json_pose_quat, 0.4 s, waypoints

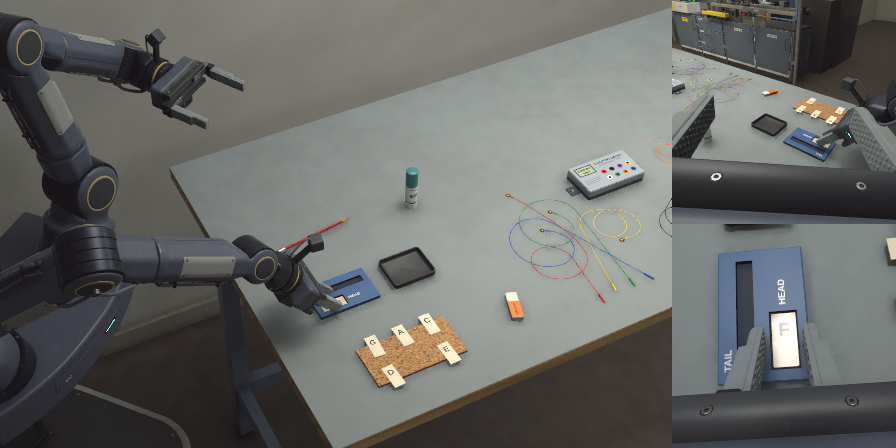R 562 227 27, 42 49 -76, 77 -64 0, 29. L 279 379 287, 99 -11 -7, -11 -99 -5, 110. Camera 1119 -975 1506, -29 65 -70, 92 40 -1
{"right": {"position": [0.562, 0.227, 0.027], "rotation": [0.144, -0.851, -0.398, -0.312], "gripper": 0.029}, "left": {"position": [0.279, 0.379, 0.287], "rotation": [0.022, 0.729, -0.058, 0.681], "gripper": 0.110}}

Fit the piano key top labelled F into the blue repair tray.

{"right": {"position": [0.561, 0.226, 0.034], "rotation": [0.145, -0.851, -0.398, -0.310]}, "left": {"rotation": [0.022, 0.729, -0.058, 0.682]}}
